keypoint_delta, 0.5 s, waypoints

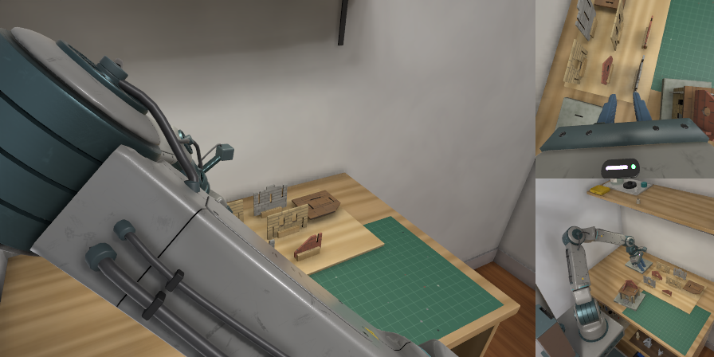R -89 451 564, 30 90 31, 71 1 -70, 29. Base. Camera 592, 0 51 86, 100 -1 0

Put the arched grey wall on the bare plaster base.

R537510519534501478505501468 B500500500
